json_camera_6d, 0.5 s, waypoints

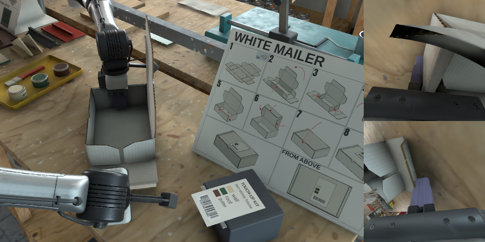R -122 152 727, 0 21 98, 11 97 -21, 0. L -172 -54 1012, 0 78 62, 14 62 -77, 9. Base. Camera 604, 0 -79 -62
{"right": {"position": [-0.122, 0.152, 0.727], "rotation": [0.994, -0.109, 0.027, 0.113, 0.971, -0.211], "gripper": 0.000}, "left": {"position": [-0.172, -0.054, 1.012], "rotation": [0.990, -0.091, 0.109, 0.142, 0.617, -0.774], "gripper": 0.009}, "base": [0.000, 0.000, 0.000]}

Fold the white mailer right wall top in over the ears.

{"right": {"position": [-0.125, 0.141, 0.751], "rotation": [0.990, -0.093, 0.109, 0.112, 0.977, -0.182], "gripper": 0.000}, "left": {"position": [-0.173, -0.051, 1.012], "rotation": [0.989, -0.093, 0.111, 0.145, 0.615, -0.775], "gripper": 0.007}, "base": [0.000, 0.000, 0.000]}
